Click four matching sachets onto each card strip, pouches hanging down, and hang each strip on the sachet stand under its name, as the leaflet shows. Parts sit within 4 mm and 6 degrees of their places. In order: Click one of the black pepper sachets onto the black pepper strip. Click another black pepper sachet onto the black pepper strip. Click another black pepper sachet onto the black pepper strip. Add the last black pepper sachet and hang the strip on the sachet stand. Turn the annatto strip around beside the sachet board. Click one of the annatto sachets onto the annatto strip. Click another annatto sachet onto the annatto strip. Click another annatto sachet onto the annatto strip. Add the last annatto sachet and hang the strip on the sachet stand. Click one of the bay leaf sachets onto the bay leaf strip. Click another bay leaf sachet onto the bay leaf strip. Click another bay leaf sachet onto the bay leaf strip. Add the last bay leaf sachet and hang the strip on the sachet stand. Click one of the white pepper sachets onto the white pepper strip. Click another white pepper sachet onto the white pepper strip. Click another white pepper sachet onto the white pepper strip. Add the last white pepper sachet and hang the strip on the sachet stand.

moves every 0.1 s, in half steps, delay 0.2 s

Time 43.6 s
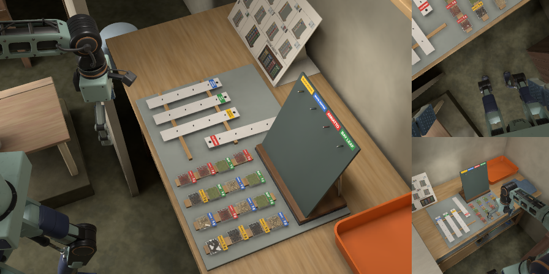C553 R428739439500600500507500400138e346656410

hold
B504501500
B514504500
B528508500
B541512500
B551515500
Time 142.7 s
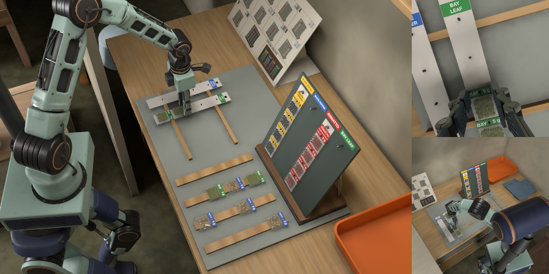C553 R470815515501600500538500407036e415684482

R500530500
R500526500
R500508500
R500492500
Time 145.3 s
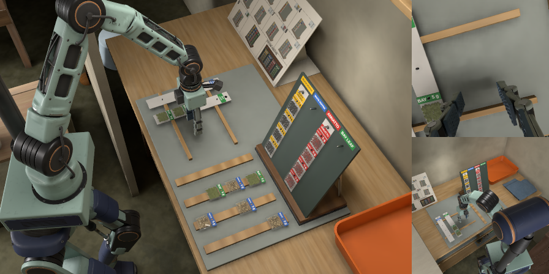C553 R479809489500600501538501407057e421676469

R538500396
R539500394
R541502393
R539504394498502501500
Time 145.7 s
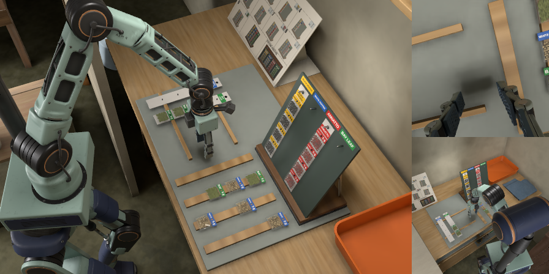C553 R487808465500600501538501407057e427674460

R538506401
R529510420e531512476
R520514446
R510510474
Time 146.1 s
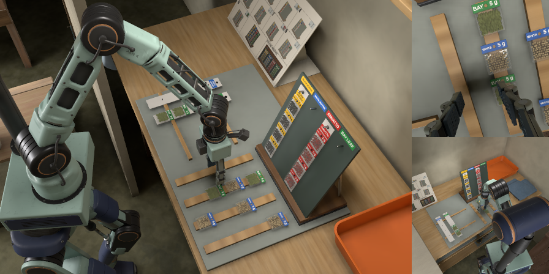C553 R495809442499600501537501407057e436675450

R503504492
hold
hold
R500512500
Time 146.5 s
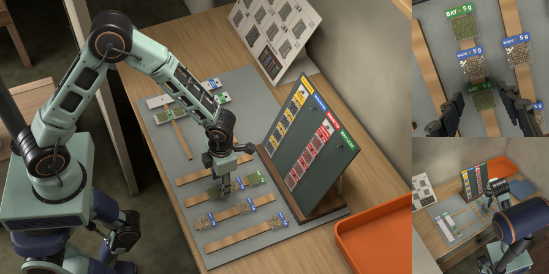C553 R498811435499600500537500407057e440677448

R500524500500498500500
R498526501
R500520500
R500512500
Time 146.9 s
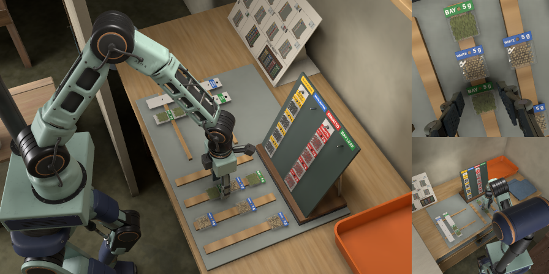C553 R498814435500600500537500407057e441678448

hold
hold
R500500500500500500474
hold
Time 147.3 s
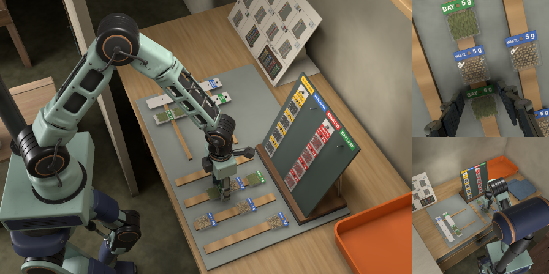C553 R498817435500600500538500407057e443680448

hold
hold
hold
hold
